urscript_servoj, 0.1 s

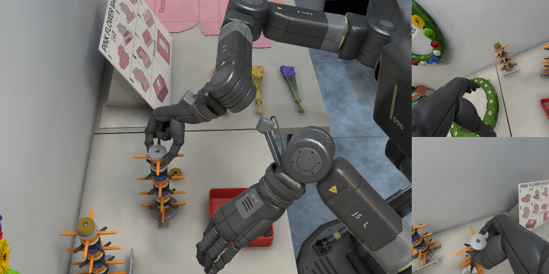R joints 113 27 -91 90 56 -97 133, 646 -138 196, 45 22 -87, 44 -90 0, 21, tips 15 21 124, 15 68 125, 7 45 66, -10 42 59, -22 41 53. L joints 102 31 -61 90 61 -99 49, 599 147 239, 0 0 -100, -100 0 0, 96, tips 15 12 123, 21 -106 124, 4 -106 125, -13 -107 122, -28 -104 102. Torso joints 185. Camera 811 560 973, -25 -65 -72, -93 37 -1
servoj([1.9672, 0.4744, -1.5822, 1.5774, 0.9724, -1.6848, 2.3148]) # right
rq_move(200) # right
set_thumb([0.015, 0.021, 0.124]) # right
set_index([0.015, 0.068, 0.125]) # right
set_middle([0.007, 0.045, 0.066]) # right
set_ring([-0.010, 0.042, 0.059]) # right
set_little([-0.022, 0.041, 0.053]) # right
servoj([1.7781, 0.5385, -1.0593, 1.5621, 1.0589, -1.7211, 0.8528]) # left
rq_move(0) # left
set_thumb([0.015, 0.012, 0.123]) # left
set_index([0.021, -0.106, 0.124]) # left
set_middle([0.004, -0.106, 0.125]) # left
set_ring([-0.013, -0.107, 0.122]) # left
set_little([-0.028, -0.104, 0.102]) # left
set_torso([0.185])

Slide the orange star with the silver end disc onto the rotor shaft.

servoj([1.9511, 0.4785, -1.5873, 1.5877, 0.9594, -1.6782, 2.3278]) # right
rq_move(240) # right
set_thumb([0.015, 0.026, 0.124]) # right
set_index([0.016, 0.064, 0.125]) # right
set_middle([0.007, 0.045, 0.065]) # right
set_ring([-0.011, 0.042, 0.058]) # right
set_little([-0.021, 0.041, 0.052]) # right
